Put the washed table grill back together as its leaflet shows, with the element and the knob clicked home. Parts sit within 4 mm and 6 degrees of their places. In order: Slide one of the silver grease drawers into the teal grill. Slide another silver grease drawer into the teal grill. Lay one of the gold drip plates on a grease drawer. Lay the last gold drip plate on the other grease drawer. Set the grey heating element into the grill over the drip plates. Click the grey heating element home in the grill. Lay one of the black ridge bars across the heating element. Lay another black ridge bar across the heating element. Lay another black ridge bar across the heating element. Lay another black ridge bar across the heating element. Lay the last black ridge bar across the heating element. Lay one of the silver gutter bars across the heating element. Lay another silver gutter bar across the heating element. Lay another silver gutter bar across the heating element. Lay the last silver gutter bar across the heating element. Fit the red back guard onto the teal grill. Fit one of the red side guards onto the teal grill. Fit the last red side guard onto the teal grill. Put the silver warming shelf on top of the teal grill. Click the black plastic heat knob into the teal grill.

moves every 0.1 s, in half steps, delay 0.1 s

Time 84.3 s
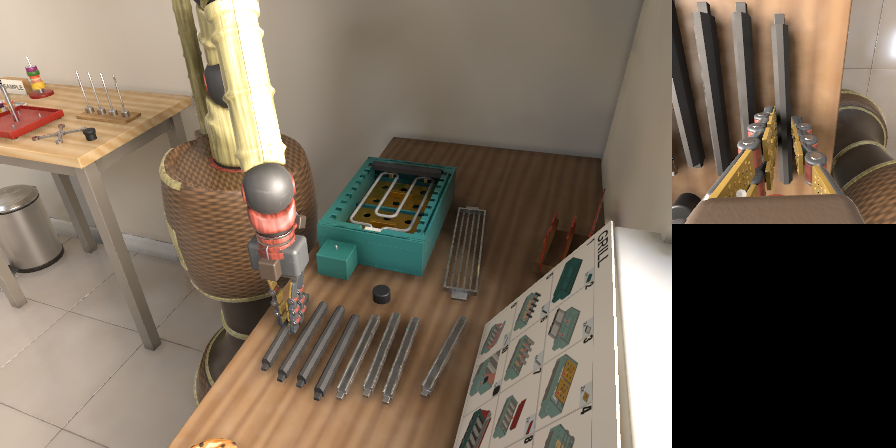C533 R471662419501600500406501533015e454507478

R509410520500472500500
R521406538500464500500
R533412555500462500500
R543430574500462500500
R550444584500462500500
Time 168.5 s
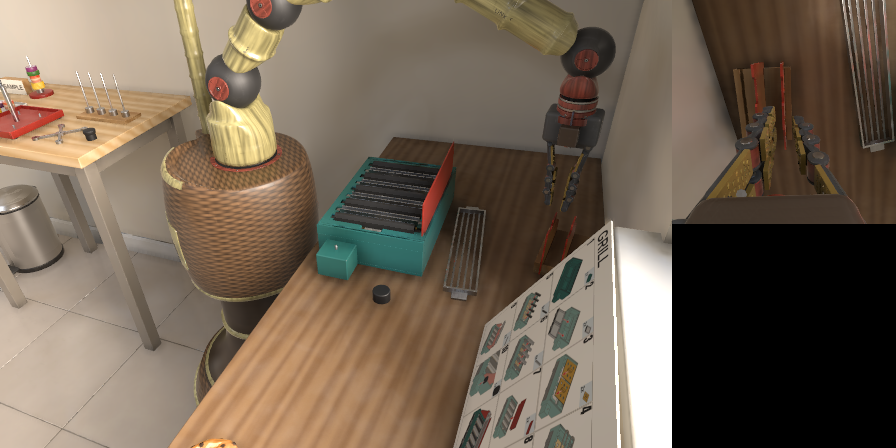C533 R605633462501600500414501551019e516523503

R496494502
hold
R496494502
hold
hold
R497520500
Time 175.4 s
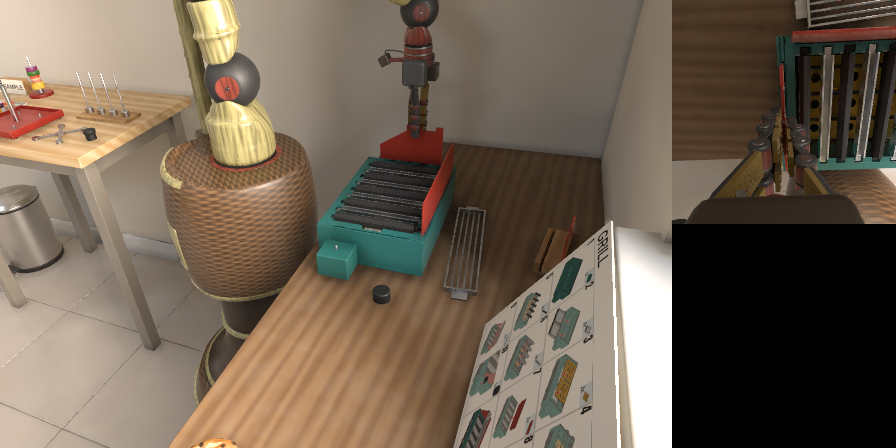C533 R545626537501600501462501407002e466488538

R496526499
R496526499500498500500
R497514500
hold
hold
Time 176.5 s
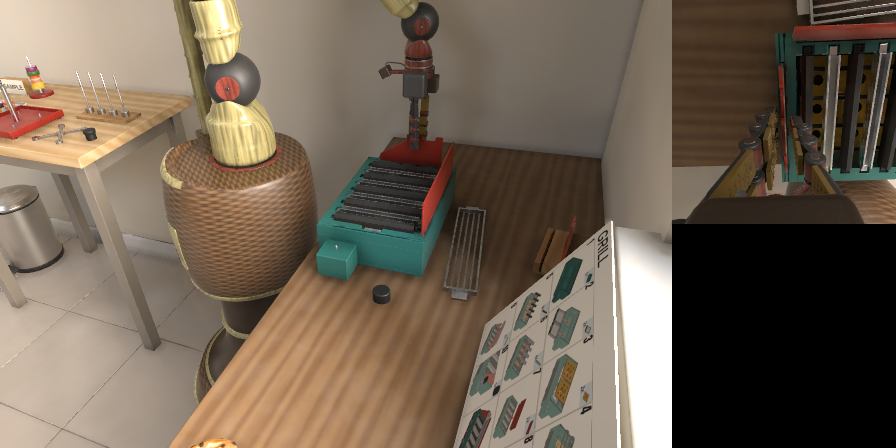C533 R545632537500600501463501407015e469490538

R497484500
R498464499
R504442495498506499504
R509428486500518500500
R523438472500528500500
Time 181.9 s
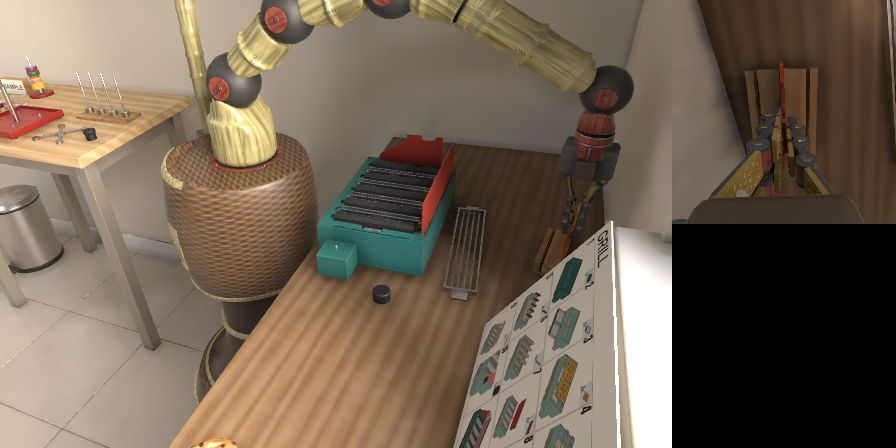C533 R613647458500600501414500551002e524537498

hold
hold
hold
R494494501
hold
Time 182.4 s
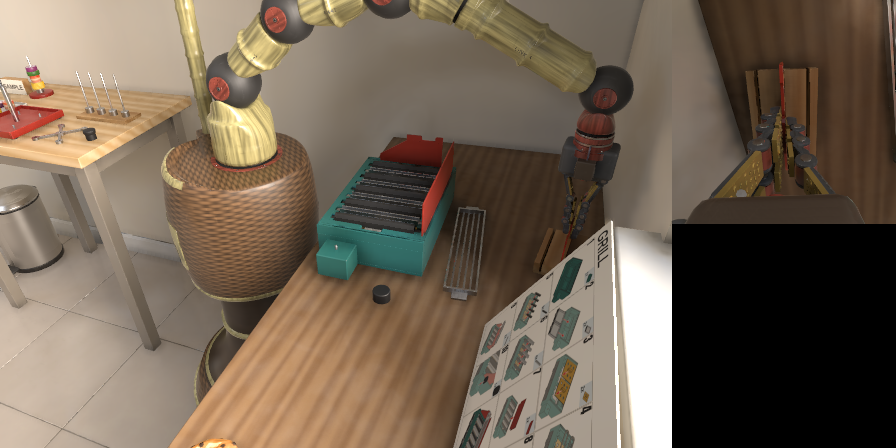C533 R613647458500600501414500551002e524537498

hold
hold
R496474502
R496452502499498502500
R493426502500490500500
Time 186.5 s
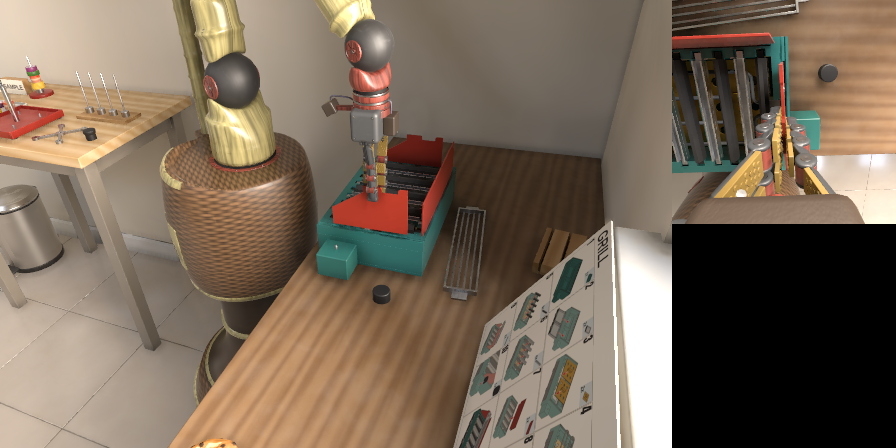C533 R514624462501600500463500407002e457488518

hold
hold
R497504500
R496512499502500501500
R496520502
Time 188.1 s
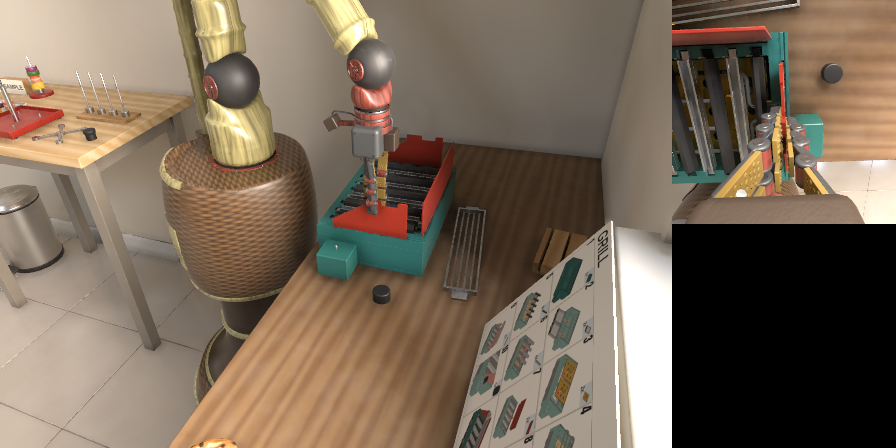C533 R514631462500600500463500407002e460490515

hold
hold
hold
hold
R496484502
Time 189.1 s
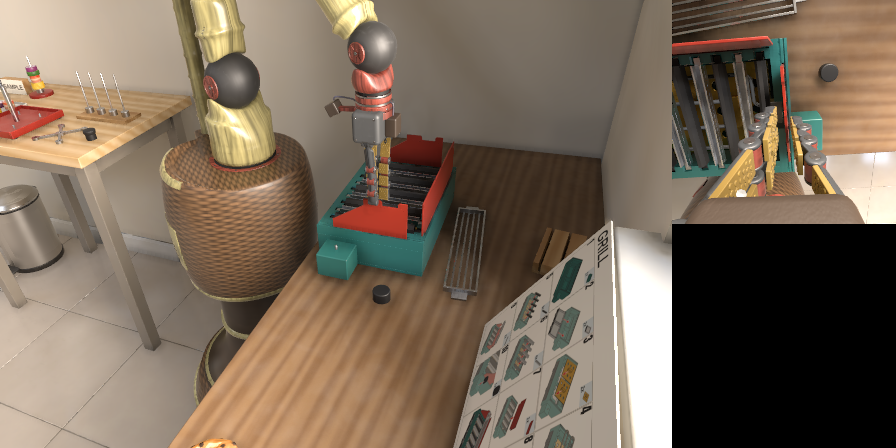C533 R517622463500600500455500410016e458488519

R580480519502540501540
R586484521500540500540
R583484521500540497540
R582482523500540497540
R580482522501540498500
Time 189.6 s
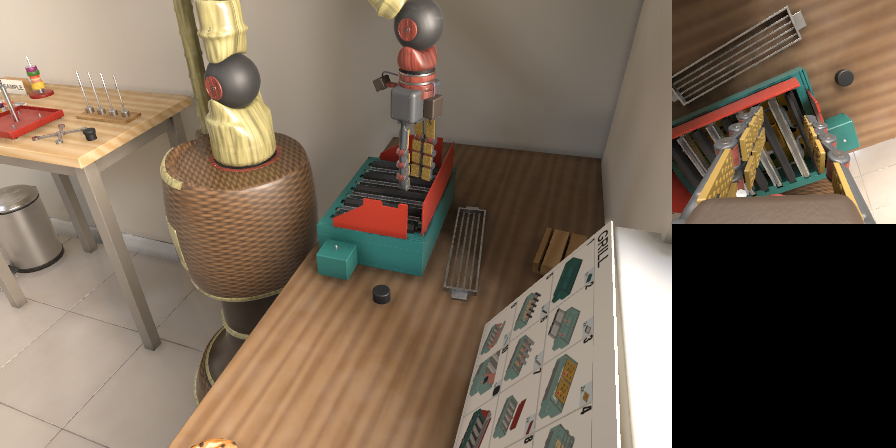C533 R538617467500600500428500431055e468490517

R583482521501540498500
R582492520501540498500
R574508519500540497500
R559532517500540497500
R541558513500540497500
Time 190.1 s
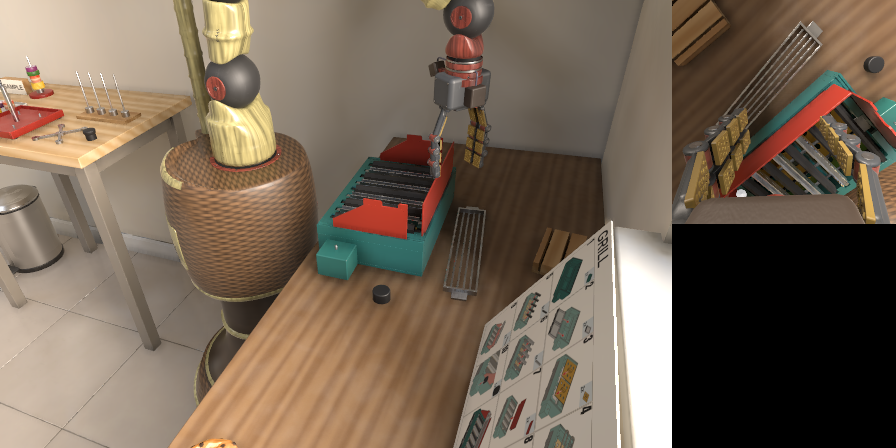C533 R559617472500600500408500461082e481495515

R525576507501540498500
R516584505501540498500
R509586505498540499500
R505588504498540499500
R500586503498538499500
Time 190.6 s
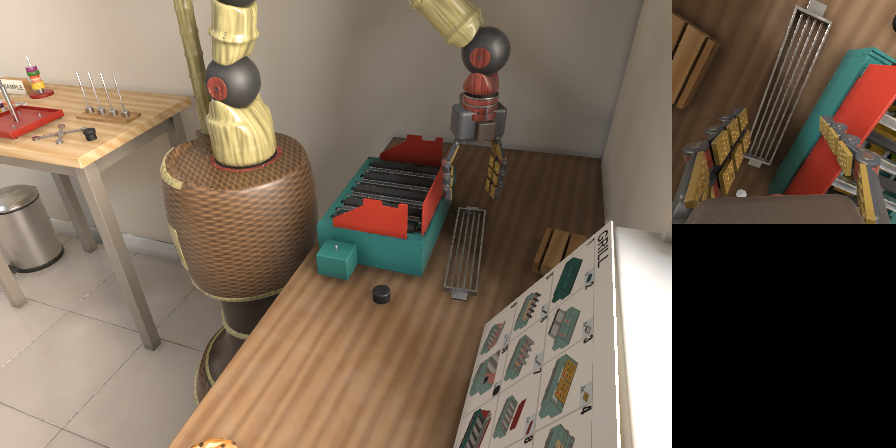C533 R565637474500600500400500495082e492504511

R499586502500538497500
R497578500500536497500
R497568500500532500500
R497544500498522499500
R496520502
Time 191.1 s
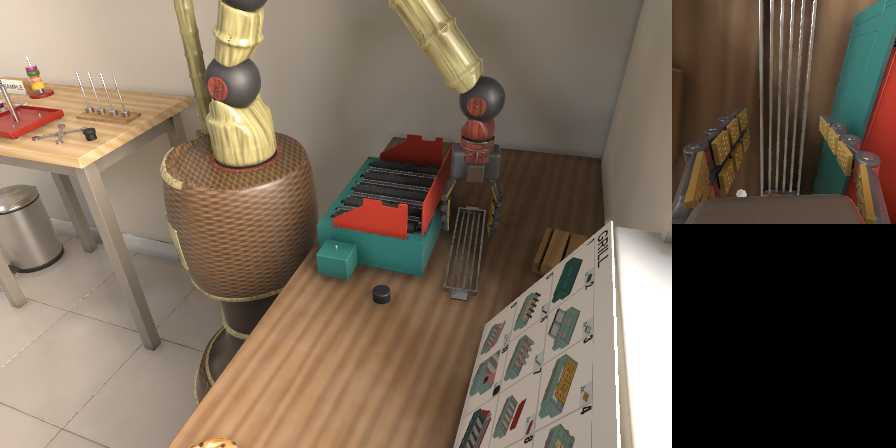C533 R566657474499600500403499526082e501513507

R497500500500504497500
hold
R497496500500500500500
hold
hold
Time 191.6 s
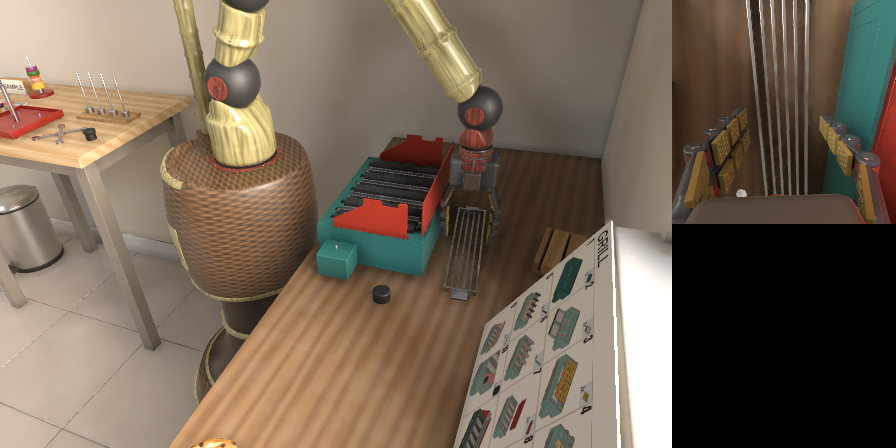C533 R566659474500600500404500529082e501513506

R499512504
R499526504
R499534504
R502526501500500497474
R499514502
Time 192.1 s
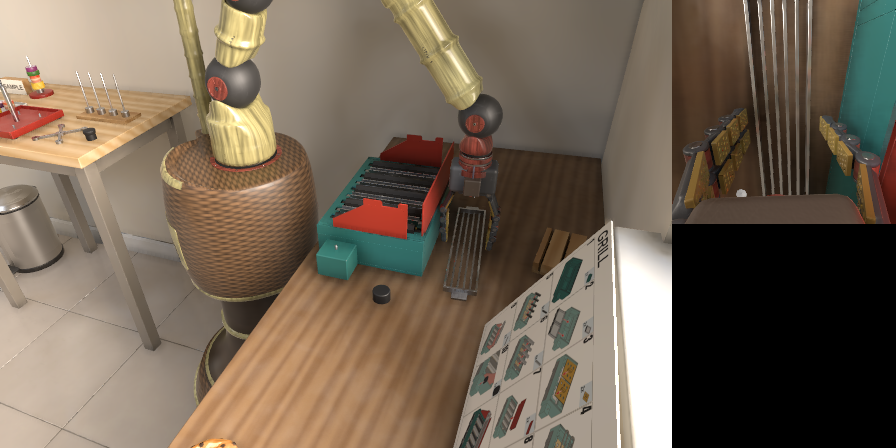C533 R566664475500600500404500529082e503517505

R497506500
R497498500
hold
hold
hold
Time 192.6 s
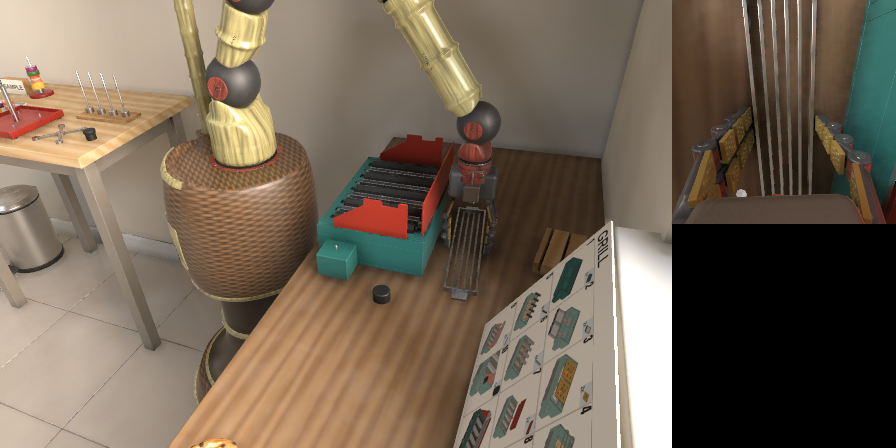C533 R566666475501600500404501529066e504517505

hold
hold
hold
R497474500
R497448500
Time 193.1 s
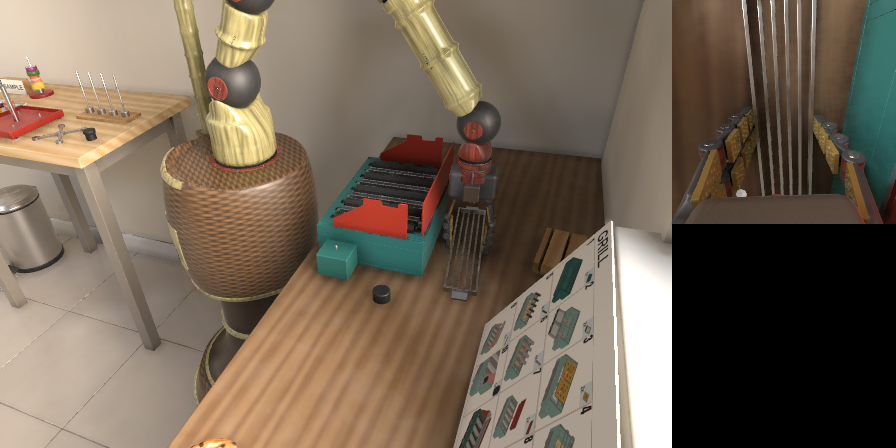C533 R566666475501600500404501529065e503517505

R499414502500500500500
R495396503
R495386503500502500500
R495384503500504500500
R493386505500506500500
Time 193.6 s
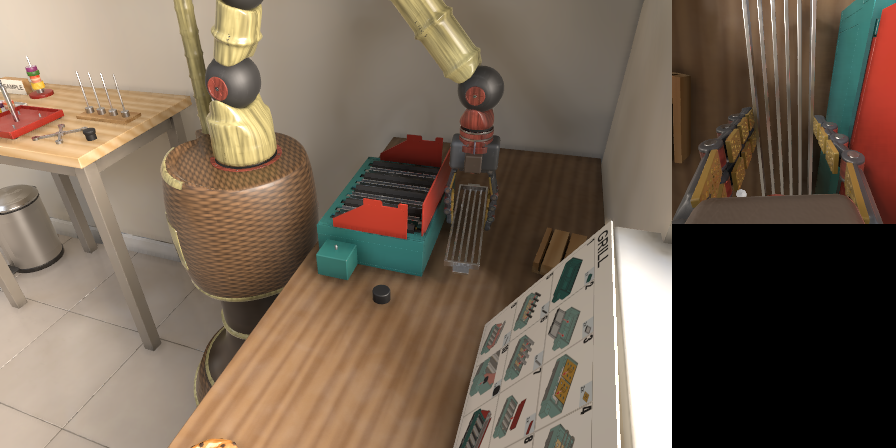C533 R565644475501600500404501529065e492504511

R488388508500506503500
R480396515500504503500
R470408522500504500500
R454438535500504500500
R435466548500506500500
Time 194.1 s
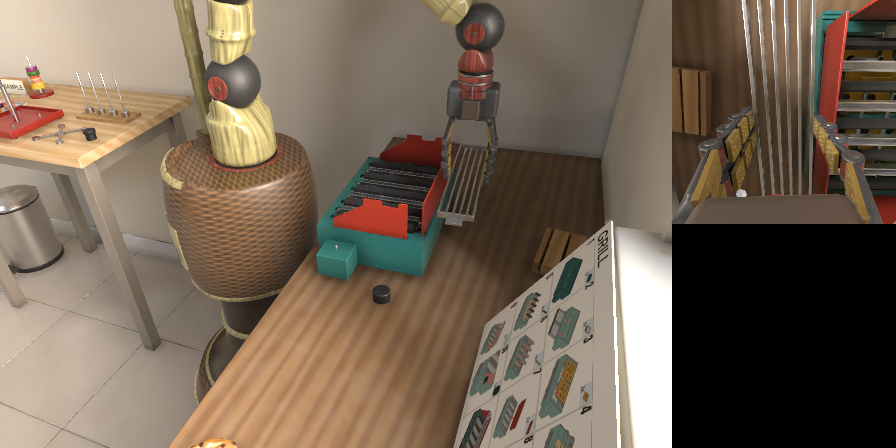C533 R561619478501600500406501533065e478493518

R424486559
R417488564502504501500
R417490561
R425498555502502501500
R450514536
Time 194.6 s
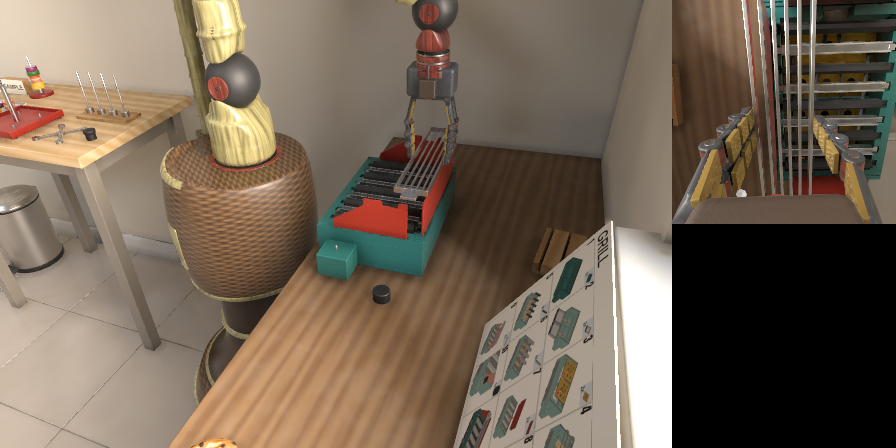C533 R542617493501600500407501537065e461487528

R475526518
R493520505
hold
hold
hold
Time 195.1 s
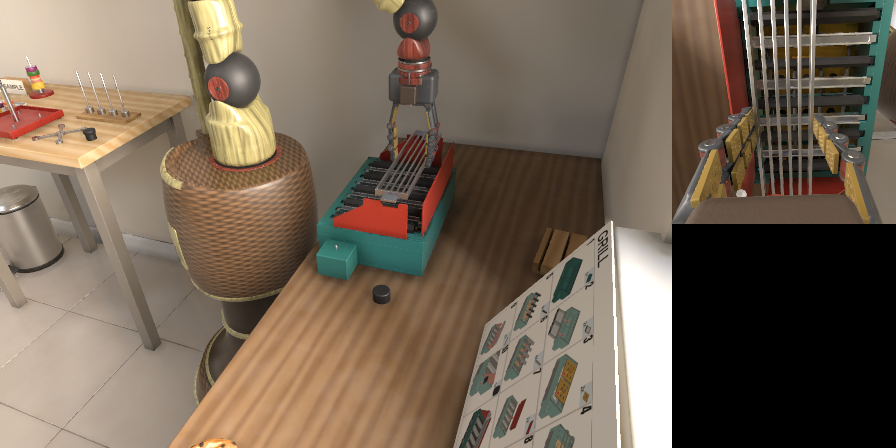C533 R537621496500600500407500537065e461487528

hold
hold
R499504502
R499510502500502497500
R499512502
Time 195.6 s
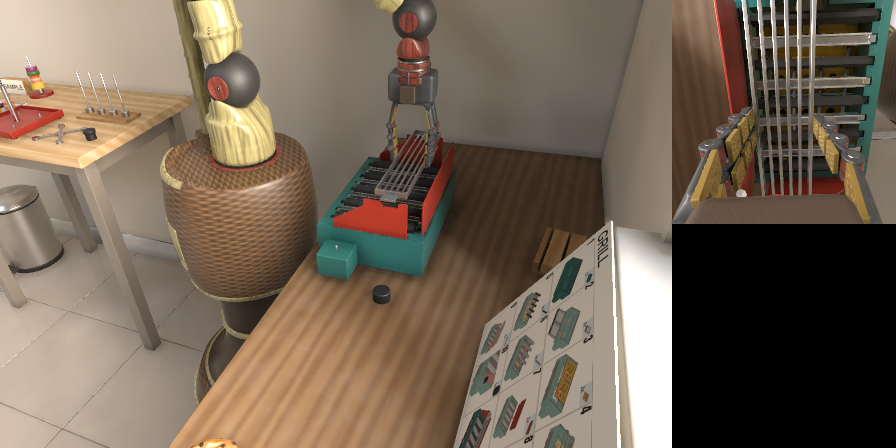C533 R537622496500600500407500537065e461487528

R497510500
R497512500
R497514500500500500511
R497508500
hold
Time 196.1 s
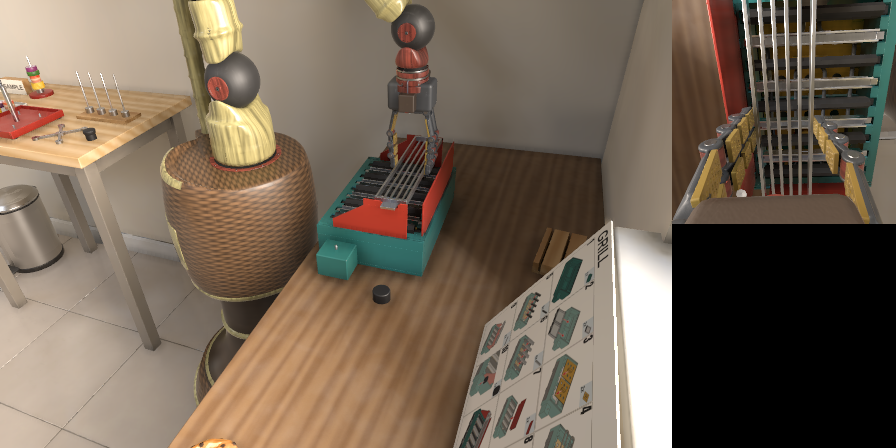C533 R537626496501600500407501538065e463488527

hold
hold
hold
hold
hold
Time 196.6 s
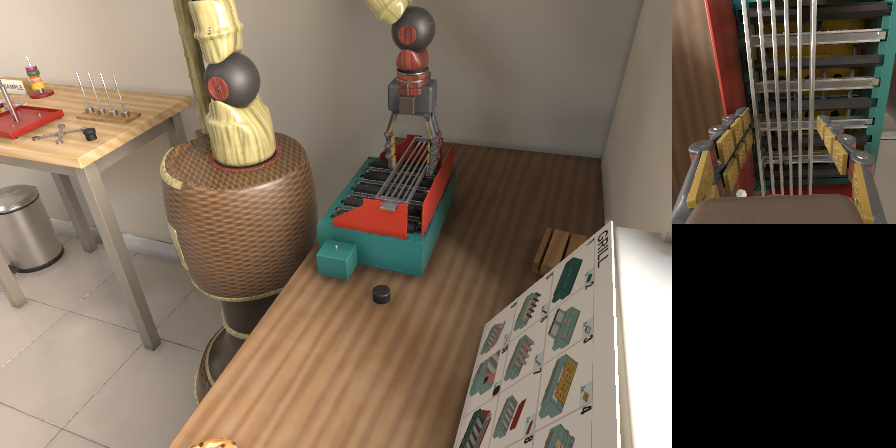C533 R537626496501600500407501538076e463488527

hold
R497474497
R492452488500500500478
R481442456500504500500
R468454422500510500500
R461474399500514500500
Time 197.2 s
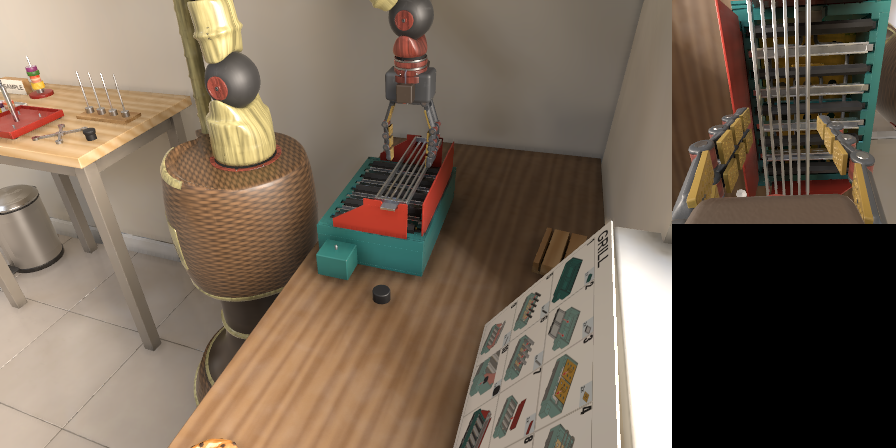C533 R534617488502600500409502540076e458486527

R457490391499518502500
R459500389497522503500
R457502391497524503500
R458512393497526500500
R458524393497528500500
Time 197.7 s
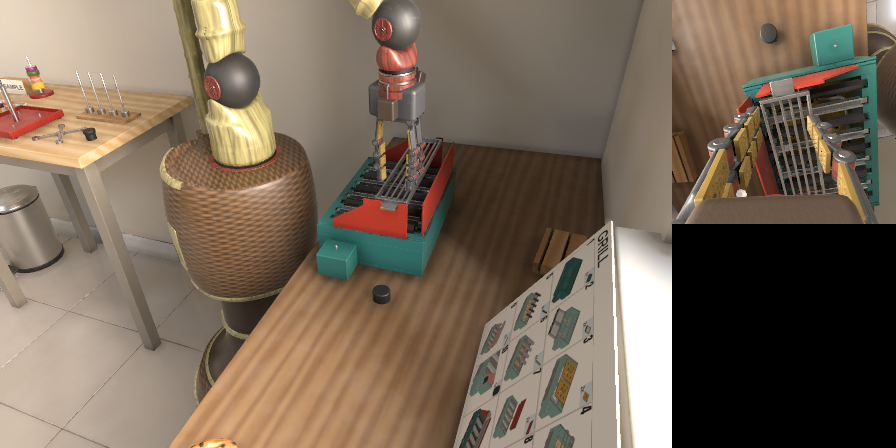C533 R524617460501600501418501557054e460488517

R461546402497528500500
R465566413499526502500
R473586432497524500500
R479600447496522502500
R484608466496520502500
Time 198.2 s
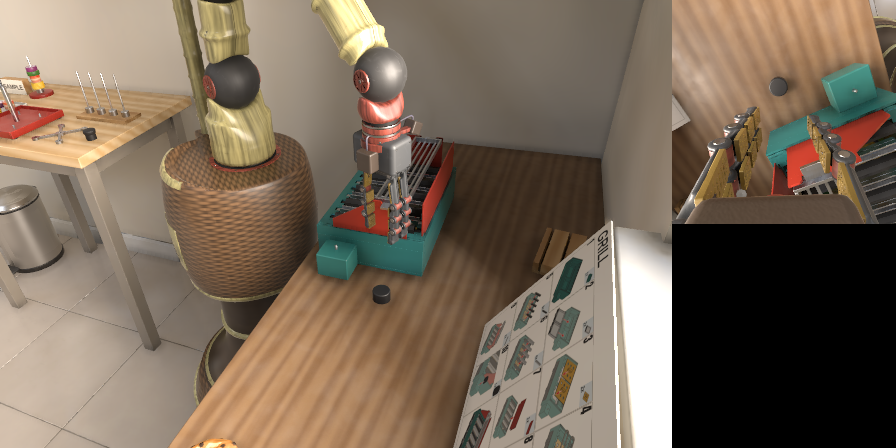C533 R516635440501600501432500574054e467496500

R491608480497516500500
R494592492498510499500
R496566499
R499534502
hold
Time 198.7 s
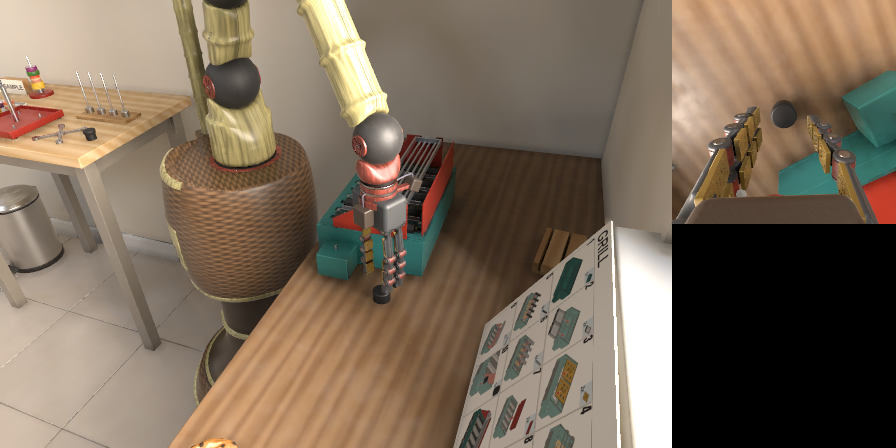C533 R515655437500600500438500579054e474506490

hold
hold
hold
R499516502
R500534503
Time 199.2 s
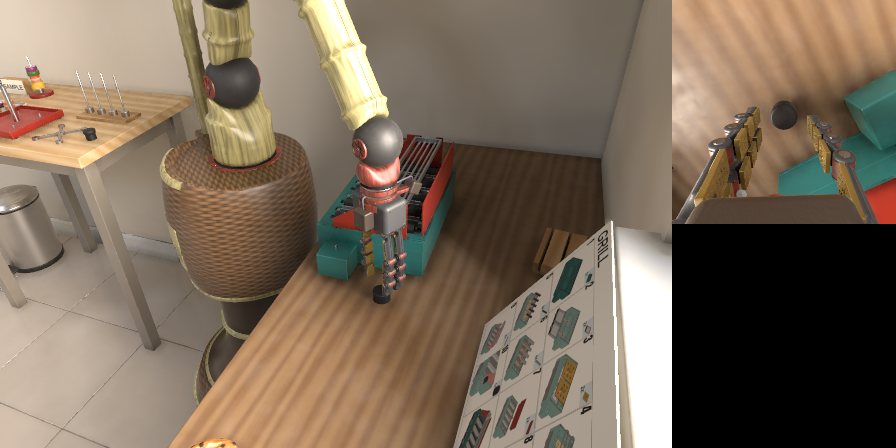C533 R516657437501600499438501578054e474506490

R499544504
R499534502499500502472
R497520500
R497506500498502499500
hold
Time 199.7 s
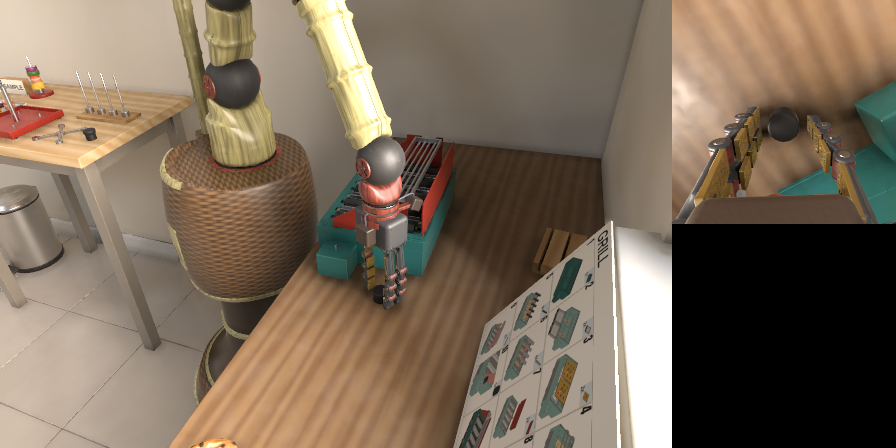C533 R516665437500600499438500579053e477511486

hold
hold
R500498500
hold
hold
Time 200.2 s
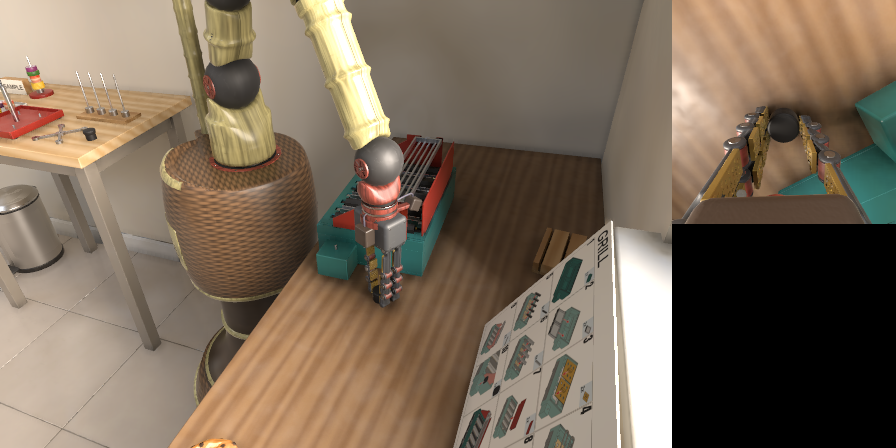C533 R516665437500600499439501579034e477511486

hold
R495472503500490500490
R490446510500482500500
R474420525500474500500
R455416546500468500500
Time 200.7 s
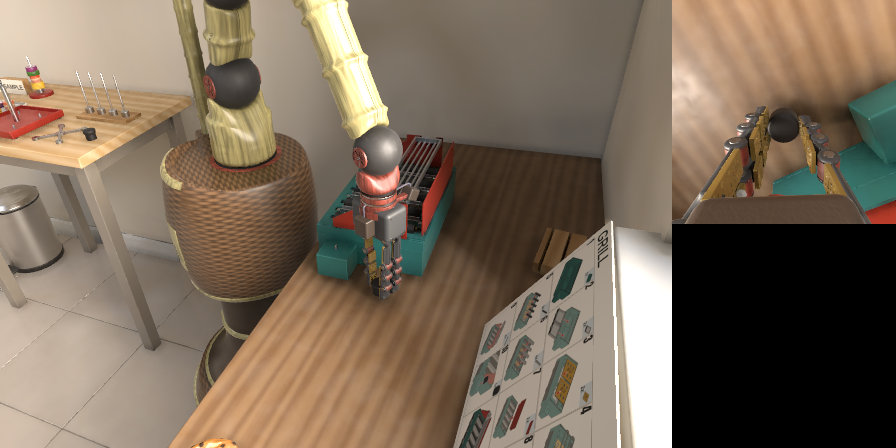C533 R514656439500600499431501572033e473505492

R440424562500462500500
R429440574502462501500
R427458577503462503500
R432472571502464501500
R450496552502472501500
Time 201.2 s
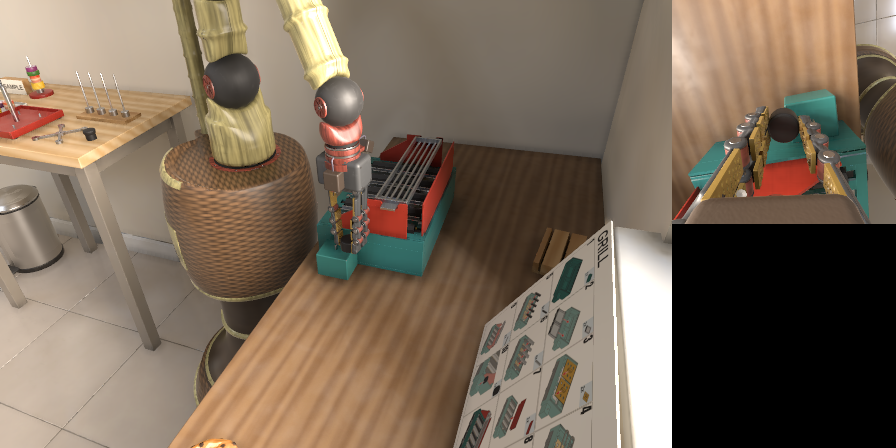C533 R498643456501600499411502546033e458493510

R470514530502480501500
R487518513
hold
hold
hold
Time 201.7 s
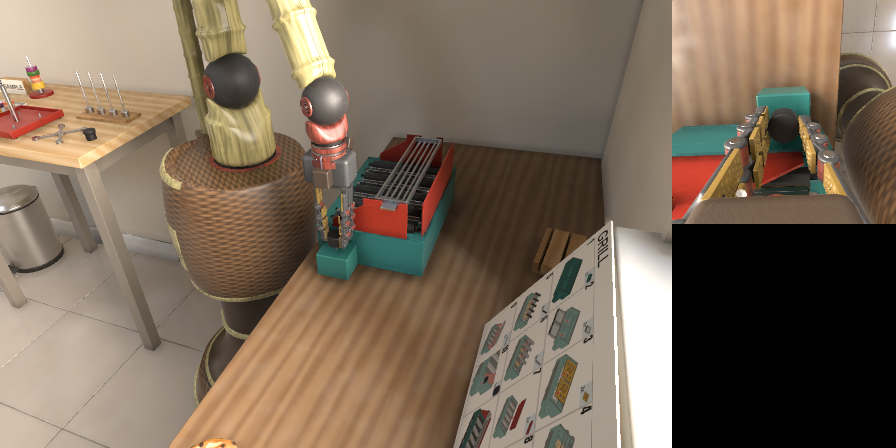C533 R494646460500600500407501538033e457493511

hold
hold
R498504499
R497512497500498500500
R496518499
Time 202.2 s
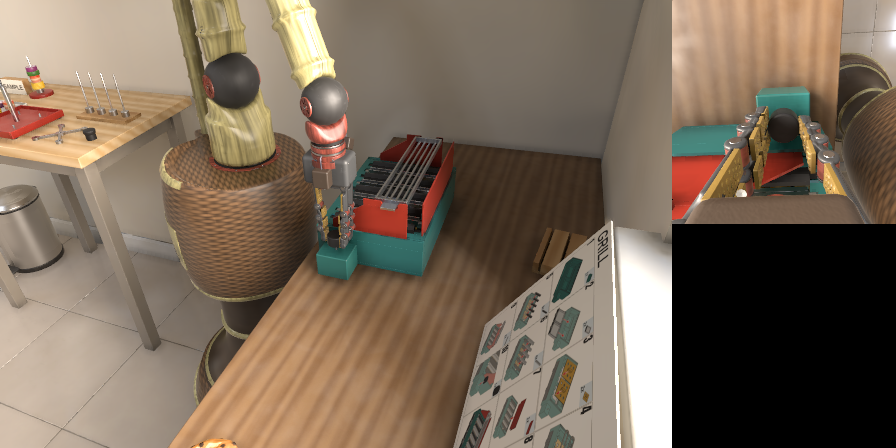C533 R494647460500600500407501538033e457493510

R497516500
R497510500
hold
hold
hold
R496504502
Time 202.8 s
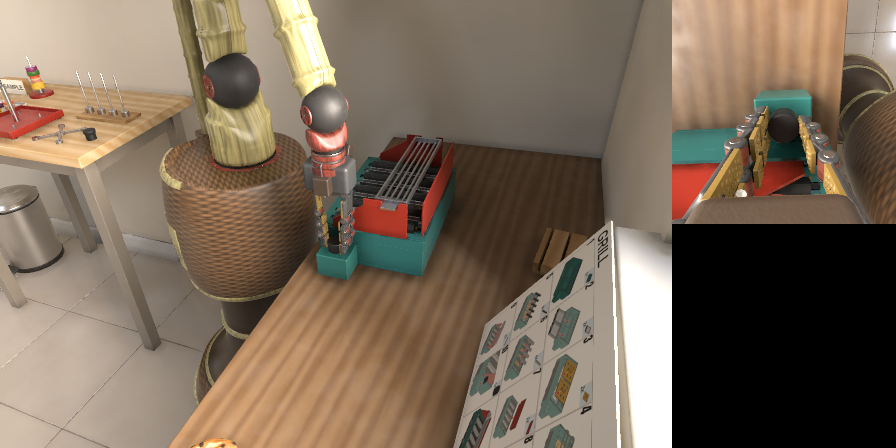C533 R494649459501600499407501537033e458494508

R496510502
R496516502
R496522502
R496526502
R497526500
hold
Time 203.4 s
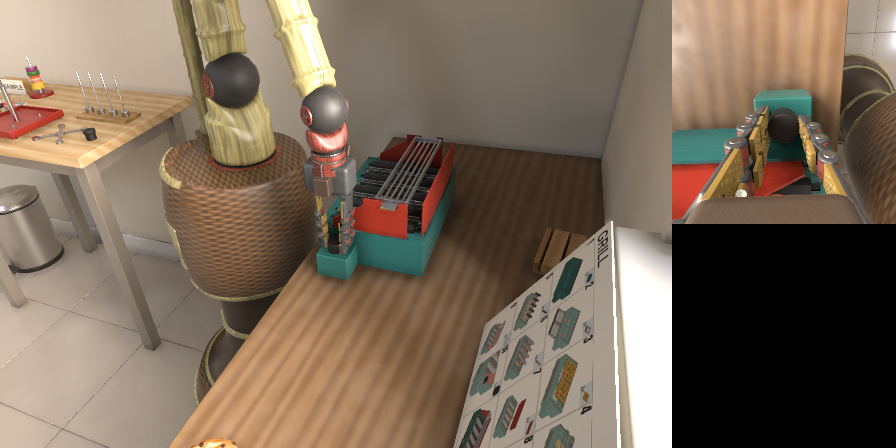C533 R494650460501600499407501537033e459495507

hold
R497520500
R497512500
R497504500
R497496500
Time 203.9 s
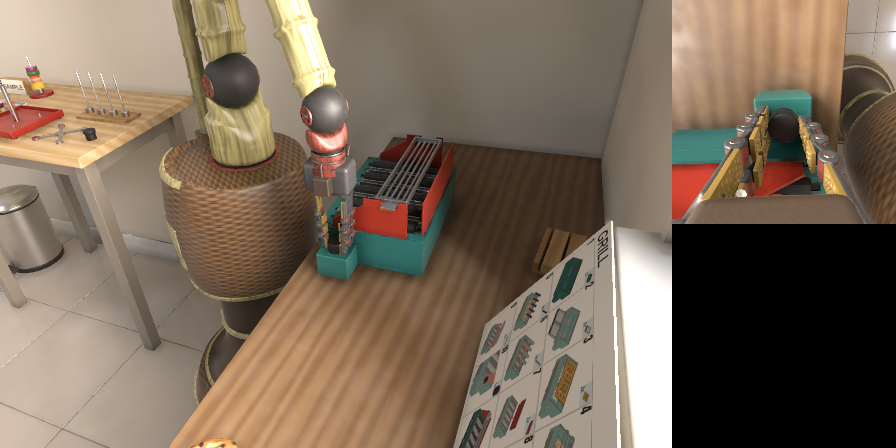C533 R494650460501600499407501537033e459495508

R497494500
hold
hold
R497494500499500502513
hold
hold
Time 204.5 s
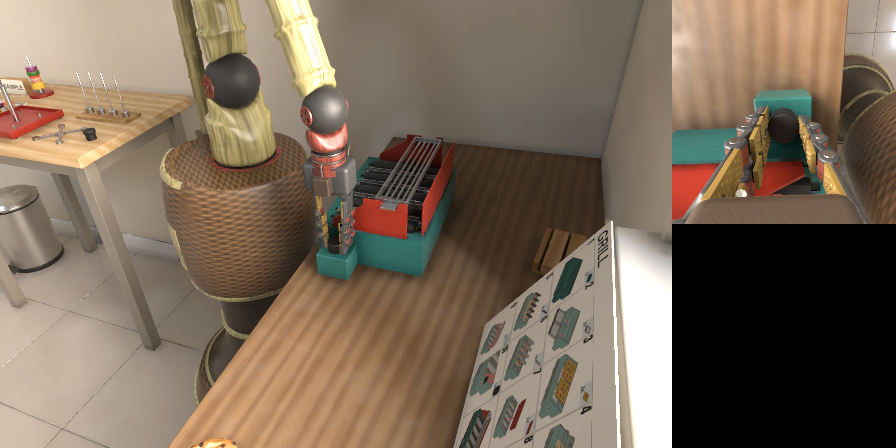C533 R494650460500600499407501537033e459494508

hold
hold
hold
hold
hold
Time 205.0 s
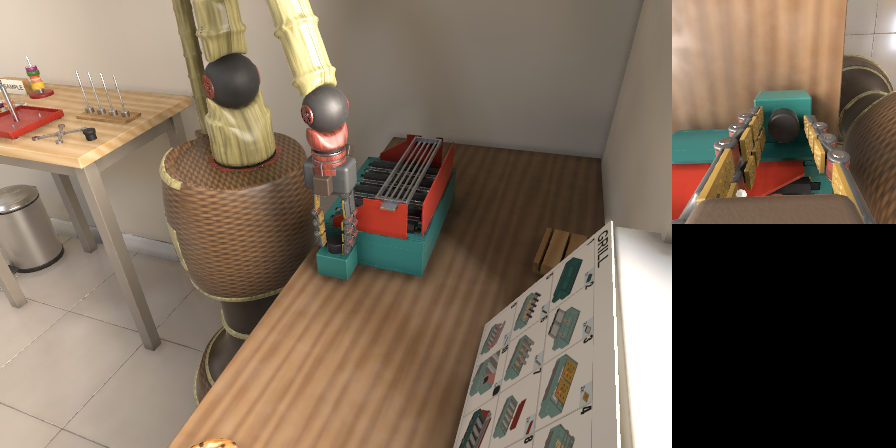C533 R494649459500600499407500537046e459494508

R496486502
R496464502
R494436498501500498539
R492414491
R483406476
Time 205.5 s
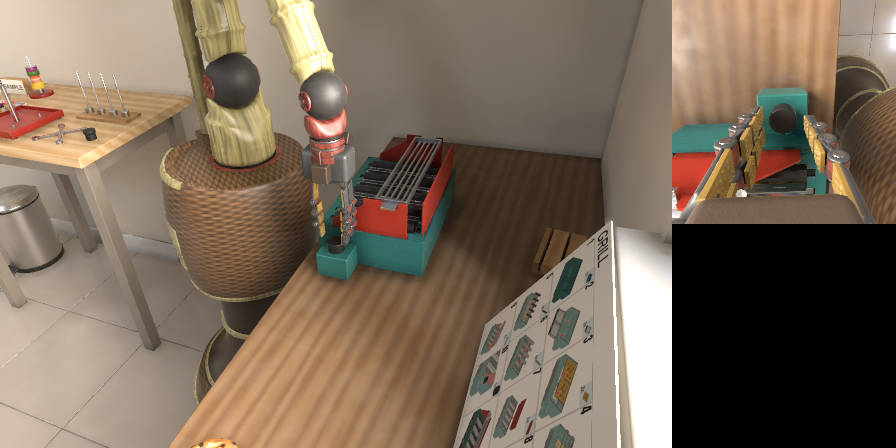C533 R493639459501600499407501537046e453490515

R470410458
R458422440
R450436431
R452452435
R460464447
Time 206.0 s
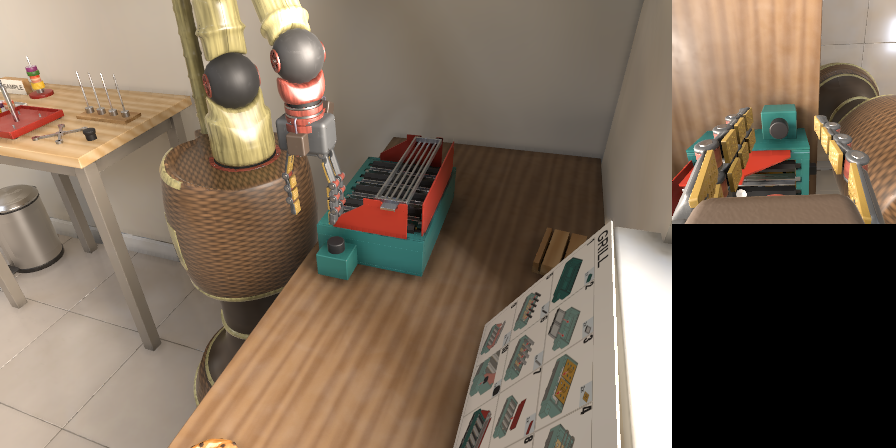C533 R484621445501600500407501537079e447486518

R474476469
hold
R496496499
R499498502499500502500
hold
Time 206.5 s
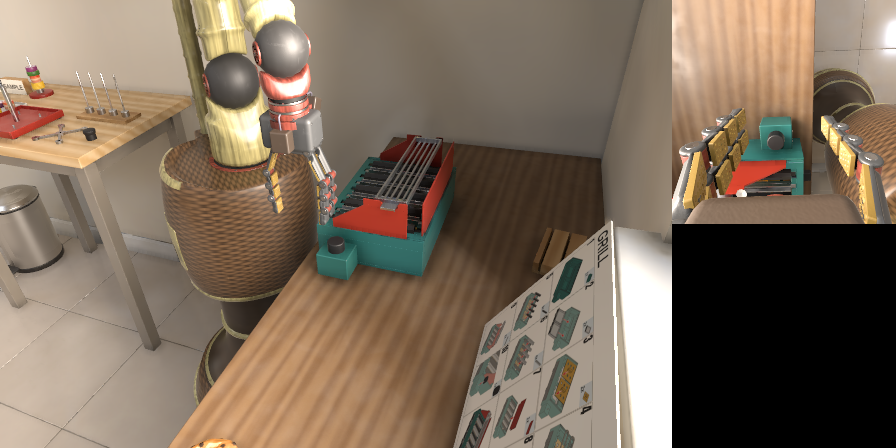C533 R481618441500600500407500537085e446486517

hold
hold
hold
hold
hold
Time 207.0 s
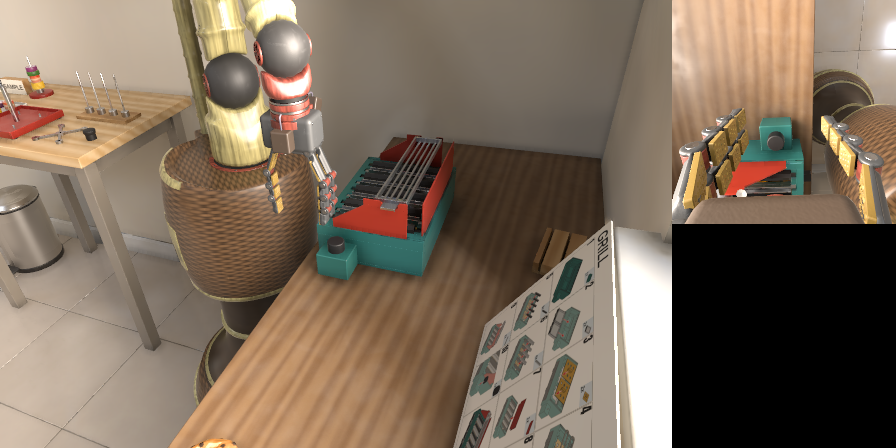C533 R481618441500600499407500537085e446486517

hold
hold
hold
hold
hold
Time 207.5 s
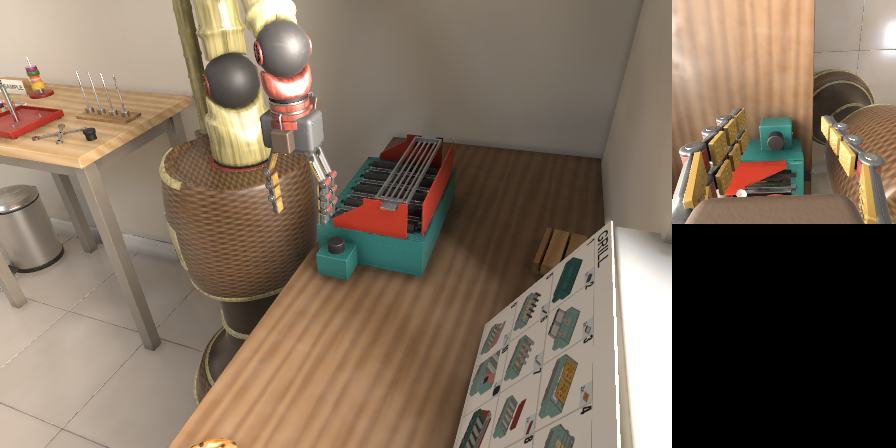C533 R481618441500600499407500537085e446486517

done
